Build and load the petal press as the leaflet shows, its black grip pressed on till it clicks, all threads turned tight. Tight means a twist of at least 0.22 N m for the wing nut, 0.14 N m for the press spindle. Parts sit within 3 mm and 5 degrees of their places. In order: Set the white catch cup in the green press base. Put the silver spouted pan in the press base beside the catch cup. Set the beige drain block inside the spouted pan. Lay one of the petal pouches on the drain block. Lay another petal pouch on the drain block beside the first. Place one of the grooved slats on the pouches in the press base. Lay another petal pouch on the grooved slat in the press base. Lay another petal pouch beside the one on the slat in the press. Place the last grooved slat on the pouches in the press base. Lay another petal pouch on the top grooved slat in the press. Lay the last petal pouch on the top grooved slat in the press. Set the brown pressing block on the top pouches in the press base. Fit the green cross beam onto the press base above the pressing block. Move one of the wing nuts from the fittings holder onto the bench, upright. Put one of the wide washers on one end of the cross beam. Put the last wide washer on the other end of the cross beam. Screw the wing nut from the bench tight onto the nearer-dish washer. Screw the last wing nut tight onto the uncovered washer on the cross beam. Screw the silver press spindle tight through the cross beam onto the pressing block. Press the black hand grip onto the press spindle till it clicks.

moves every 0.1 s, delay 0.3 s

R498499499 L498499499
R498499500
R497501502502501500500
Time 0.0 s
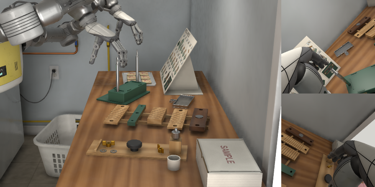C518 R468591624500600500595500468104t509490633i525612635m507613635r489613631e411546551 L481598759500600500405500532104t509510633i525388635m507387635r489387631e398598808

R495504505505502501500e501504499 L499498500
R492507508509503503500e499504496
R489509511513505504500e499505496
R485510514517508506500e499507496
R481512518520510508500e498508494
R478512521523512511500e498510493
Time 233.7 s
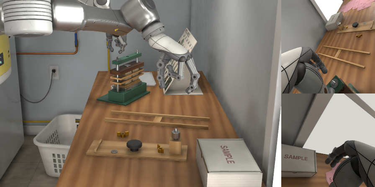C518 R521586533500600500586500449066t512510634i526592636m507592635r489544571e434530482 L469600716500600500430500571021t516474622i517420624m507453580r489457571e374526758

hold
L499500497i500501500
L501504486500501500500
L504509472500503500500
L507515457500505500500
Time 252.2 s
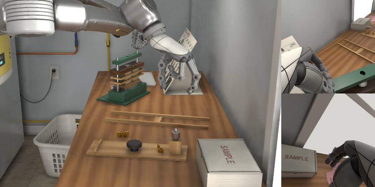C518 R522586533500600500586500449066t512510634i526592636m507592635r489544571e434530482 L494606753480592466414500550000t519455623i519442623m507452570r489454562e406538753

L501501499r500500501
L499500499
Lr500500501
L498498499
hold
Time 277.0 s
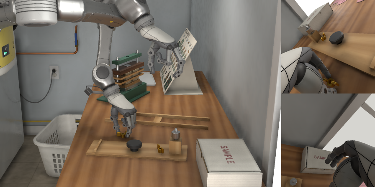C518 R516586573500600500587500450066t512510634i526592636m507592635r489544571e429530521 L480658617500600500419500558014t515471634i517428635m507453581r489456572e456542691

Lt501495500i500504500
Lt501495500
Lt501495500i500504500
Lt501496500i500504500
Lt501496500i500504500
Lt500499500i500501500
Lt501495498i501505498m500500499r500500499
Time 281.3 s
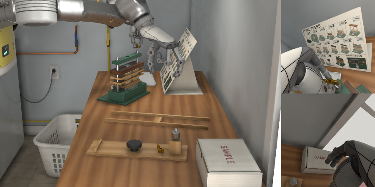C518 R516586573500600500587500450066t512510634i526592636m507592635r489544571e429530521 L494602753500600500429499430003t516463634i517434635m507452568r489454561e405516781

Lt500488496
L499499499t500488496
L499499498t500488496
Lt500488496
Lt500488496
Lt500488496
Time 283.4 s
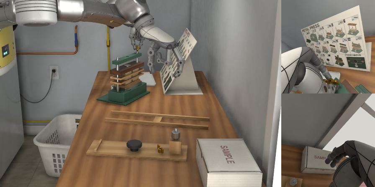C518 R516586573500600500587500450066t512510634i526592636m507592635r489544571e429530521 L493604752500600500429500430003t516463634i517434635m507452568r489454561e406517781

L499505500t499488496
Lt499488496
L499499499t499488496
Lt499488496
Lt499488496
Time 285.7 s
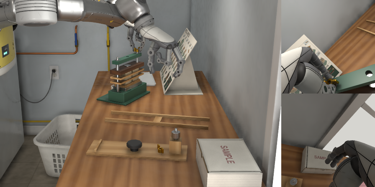C518 R516586573500600500587500450066t512510634i526592636m507592635r489544571e429530521 L493606753500600499404500526003t516463634i517435635m507452568r489454561e393518788

L497495500t500501500i500500499e498505503
L495494501t500501500e497505503
L494494501t500502500i500499500e497503502
Lt499507500i500496500m500500502r500501502
L497498500t498510500i500491500r500502505
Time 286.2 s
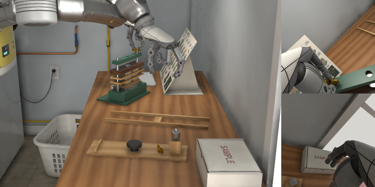C518 R516586573500600500587500450066t512510634i526592636m507592635r489544571e429530521 L493605753500600500404500526006t516464634i517432635m507452568r489454561e392519789

Lt498510500i500488500m500502508r500502507
Li500493501m500502508r500501506
Li500499500m500501508r500501505
L493499494i500502500m499499505r500500503
L484499487r500500502
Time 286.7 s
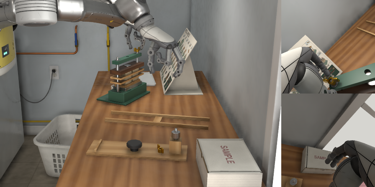C518 R516586573500600500587500450066t512510634i526592636m507592635r489544571e429530521 L492604753500600499404500526023t514476634i516419635m507454575r489456568e390520789

L477499490500501499500
L475500501500502500500
L481500515
L491501524500501500500
L506500523500501500500i500505500
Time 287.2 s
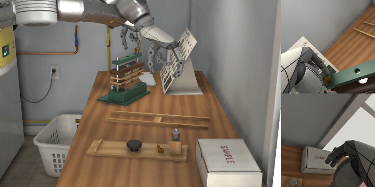C518 R516586573500600500587500450066t512510634i526592636m507592635r489544571e429530521 L484603751500600500404500528025t514477634i516418635m506453580r489457571e384521792

L518500517i499505500
L524499503i498502500
L522500490501501500500i498498500
L511500479i498495500e521495492
L498499474500501500500i499493501
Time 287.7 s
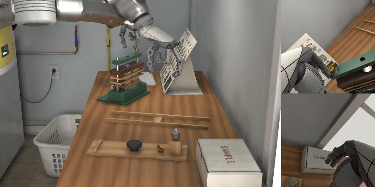C518 R516586573500600500587500450066t512510634i526592636m507592635r489544571e430530522 L488604759500600499404500529021t514477634i517427635m506453580r489457571e385521791

L485498479500501500500i499494501
L475498489
L475499504500502500500i501501500
L482500517i501504500
L496500523i501507499
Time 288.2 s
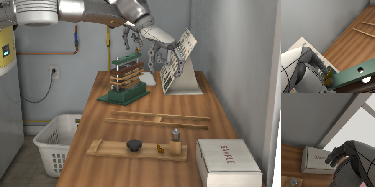C518 R516587573500600500587500450066t512510634i526592636m507592635r489544571e429530521 L486604751500600500405500531026t514477634i514416636m506453580r489457571e386520791

L510500524500500500500i499510499
L521500514500501500500
L525500502i498504499
L519500487i499498500
L509499476501501500500i499495501
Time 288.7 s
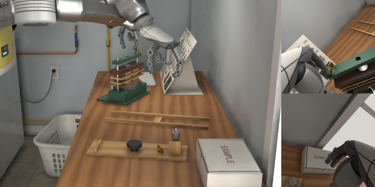C518 R516586573500600500587500450066t512510634i526592636m507592635r489544571e429530521 L485604759500600500406500533022t514477634i517424635m506453580r489457571e382521792

L494499476i499493501
L481499480i499493501
L475499494500501500500i500497500
L475499508
L486500519499502500500i501505500
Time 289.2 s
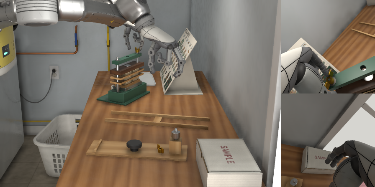C518 R516587573500600500587500450066t512510634i526592636m507592635r489544571e430530522 L488604752500600500406500535025t514477634i515418635m506453580r489457571e387521791

L500500525i501509500
L514500522500501500500i499509499
L524500511i499507499
L524500496
L518500482501500500500i498497500
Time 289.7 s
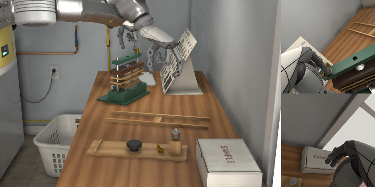C518 R516586573500600500587500450066t512510634i526592636m507592635r489544571e429530521 L484604758500600499407500538023t514477634i518422636m506453580r489457571e382522792

L503499476501501500500i498494501
L489499476i499493501
L478499485500501500500i500494501
L473499498500502500500
L479499512
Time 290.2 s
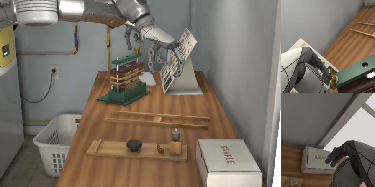C518 R516587573500600500587500450066t512510634i526592636m507592635r489544571e430530522 L490605753500600500408500538024t514477634i515421635m506453580r489457571e389521790

L490500522i501506499
L505500523500501500500i500508499
L518500520500501500500i498508499
L524500506e527494491
L523500492500500500500
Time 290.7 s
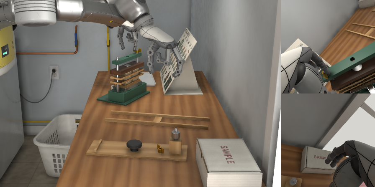C518 R515586573500600500587500450066t512510634i526592636m507592635r489544571e429530521 L482605756500600500409500541025t514477634i517418636m506453580r489457571e381522793

L513499480i499496501
L501499474501501500500i499494501
L494493478i499493501
L495486487500501500500
L502484497i500499500
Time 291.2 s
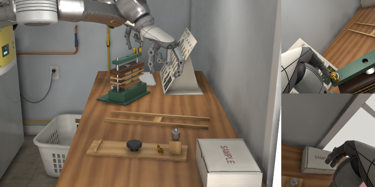C518 R516587574500600500587500450066t512510634i526592636m507592635r489544571e430530522 L491605755500600500409500542022t514477634i516424635m506453580r489457571e390520790

L509490503i501501500
L510497504i501502500
L506499502
hold
hold
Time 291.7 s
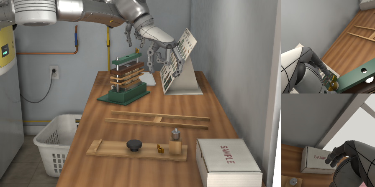C518 R516586573500600500587500450066t512510634i526592636m507592635r489544571e429530521 L493601753500600500410500543024t514477634i516420636m506453580r489457571e391519789

hold
hold
L499504499t500498500i500503500
L499509498t501496500i500506500
L499514498
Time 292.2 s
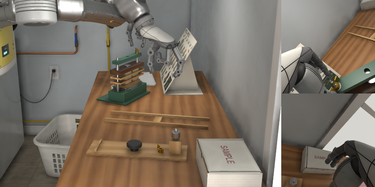C518 R516586573500600500587500450066t512510634i526592636m507592635r489544571e429530521 L493600753500600500410500543024t514477634i516421636m506453580r489457571e391519789

L499515499t501496500i500506499
L498510500i500506499e508500497
L499503500500502499500t501497500i500505500e506499497
L499499500500513500500t501497500e507505499
L499499500501524500500t501497500i500504500e510515501
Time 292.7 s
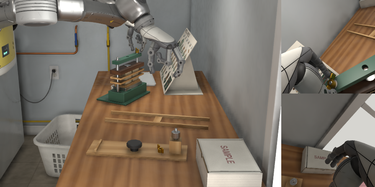C518 R516586573500600500587500450066t512510634i526592636m507592635r489544571e429530521 L493607753499600500410500543015t515472634i517429635m506453580r489457571e394521789

L499499499500531500500t501496500i500505500e513522502
L499499499500538500500i500505500e518529501
L499499499500548501500i500504499
L499499498499551501500t501490497i502512496m500500498r500500498
L499499498499545501500t501483494i503520492m501500496r500500497
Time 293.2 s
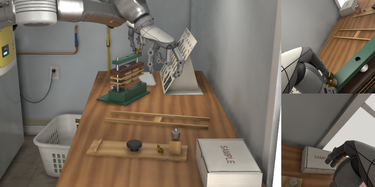C518 R516586573500600500587500450066t512510634i526592636m507592635r489544571e429530521 L493607753500600501434499575009t515468634i517433636m506453580r489457571e397528789

L498499499500532500500t502481493i504520492r500500497
L498498500500516500500t501482494i504520492m500500497r500500497
Lt501483495m500500497r500500497
Lt501483495m500500497r500500497
Lt501483494m500500497r500499497
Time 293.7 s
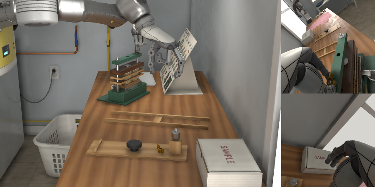C518 R516587573500600500587500450066t512510634i526592636m507592635r489544571e429530521 L494607753501600499492501600004t516464633i517436635m507453576r489456568e409536785

L498498499501504501500t501483494m500500497r500499497
L498498499501511501500t501483494m500500497r500499497
L498498499501517500500t501483494m500500497
L498498500501519500500t501483494m500500497r500499498
L498498500501520500500t501483494m500499498
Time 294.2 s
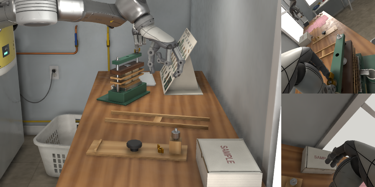C518 R516586573500600500587500450066t512510634i526592636m507592635r489544571e429530521 L494607753500600499497501600004t516464633i519436635m507452572r489455563e411537784

L498498500501520500500t501484494r500498499
L498498500500520500500t501484495m500499499e521504484
L498498500500520501500t501484495
L498498500501520500500t501484495
L498498500501520500500t501484494
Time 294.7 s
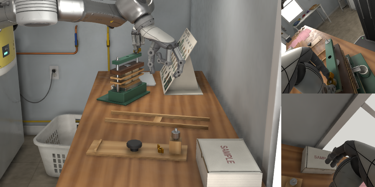C518 R516586573500600500587500450066t512510634i526592636m507592635r489544571e429530521 L494607753500600499534501594004t516464633i518435635m507451568r489453560e421540778

L498498500501520500500t501484494
L498498500501520500500t501484494
L498498500501520500500t501484495
L498498500500521500500t501484495
L498498500500521500500t501484495e516502484
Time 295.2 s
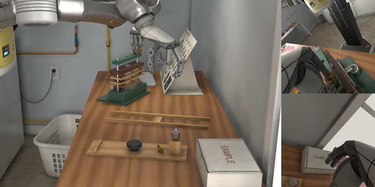C518 R516586573500600500587500450066t512510634i526592636m507592635r489544571e429530521 L494607753500600500563500577004t516464633i518435635m507451567r489453560e427542773

L498498500501521500500t501484494
L498498499501521500500t501484494
L498498499501521500500t501484495e513500486
L498498500500518500500t501485495
L498498500500514500500t501485495e509497489
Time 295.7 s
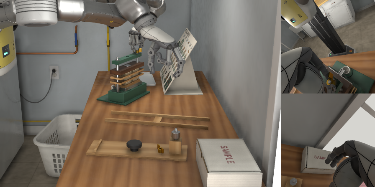C518 R516586573500600500587500450066t512510634i526592636m507592635r489544571e429530521 L494607753500600500586500551004t516463633i517435635m507451567r489453560e432543768

L498498499500510500500t501482494i504522492
L498498499501509500500t501482494
L497498499501509500500t501482494e506498492
L498499499500499500500t501483494
Lt501482494
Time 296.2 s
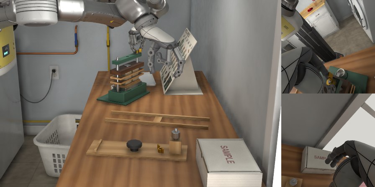C518 R516586573500600500587500450066t512510634i526592636m507592635r489544571e429530521 L494607753500600500595500532004t516463633i517434636m507451567r489453560e435542765

Lt501482494
Lt501482494
Lt501482494
Lt501485495i503519493
L498498499t500494498i501508498
L498497500t500501500i500499500
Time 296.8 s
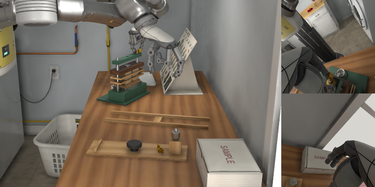C518 R516586573500600500587500450066t512510634i526592636m507592635r489544571e429530521 L494607753499600499594501534004t516463633i517434635m507451567r489453560e435541764

L498493499
L498487499t500501500e504492494
L499482494i500500499e505489492
L499483487500499500500t500501499i500500499e505490491
L501492469500495500500t500503500i500497500
L504503452500491500500i500496500m500500502r500501502
L506512442500489500500m500501505r500503506
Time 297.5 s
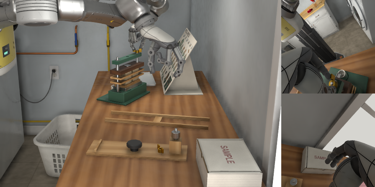C518 R516586573500600500587500450066t512510634i526592636m507592635r489544571e429530521 L494602752500600500594500534009t516467634i516432635m507451567r489453560e435537764

L506516439500488500500t500502501m500503506r500503507e514508481
L506517439500487499500m500500505r500502507
L506518439499487499500m500500505r500501505
L505519439499488499500t500501500m500499504r500500503
L505519439499488500500
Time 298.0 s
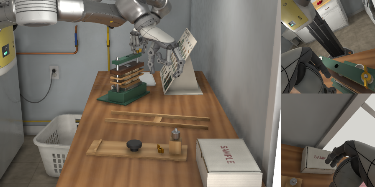C518 R516587573500600500587500450066t512510634i526592636m507592635r489544571e429530521 L497606726499600500587500549013t515470634i516428635m507453573r489456567e440538757

L506519439499487500500m499500502r500500501e515513473
L506519439499487499500m499500502e516512471
L506519439499487499500m500500502e515511469
L505519439499488499500m500500502e515513467
L506519440499488499500e514515465
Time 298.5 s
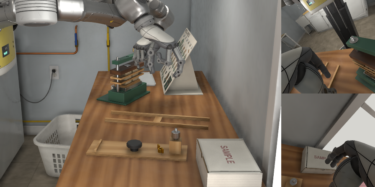C518 R516586573500600500587500450066t512510634i526592636m507592635r489544571e429530521 L500616695499600500575500567014t515471634i517428635m507453578r489457571e448544745

L506520440499488499500e512515463
L506519440499487499500
L506519439500487499500
L506519440500487499500e509516455
L506519441499488499500e506516455
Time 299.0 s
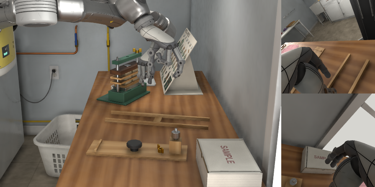C518 R516586573500600500587500450066t512510634i526592636m507592635r489544571e429530521 L504626664500600500559500581014t515471634i517428635m507453580r489457571e454550728

L504515451499490499500e504513459
L502511465499492499500
L501506481
hold
L500500500
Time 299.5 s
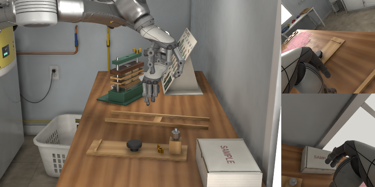C518 R516586572500600500587500450066t512510634i526592636m507592635r489544571e429529521 L507635636499600501542500591014t515471634i517428635m507453580r489457571e457555708

hold
hold
B501495500
B502484500
B504471500
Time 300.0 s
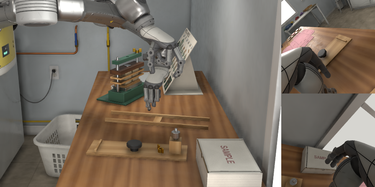C518 R516586573500600500587500450066t512510634i526592636m507592635r489544571e429530521 L507636632500600500540500592014t515471634i517428635m507453580r489457571e457556707

B505459500
B506449499
B507442499
B508439499
B508439500
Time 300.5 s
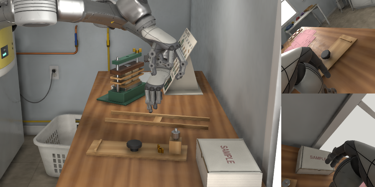C518 R517586564500600499587500450066t512510634i526592636m507592635r489544571e431530511 L509636623500600499540501592014t515471634i517428635m507453580r489457571e459556696

B507444499
B507450499
B505460499
B504472500
B502486500
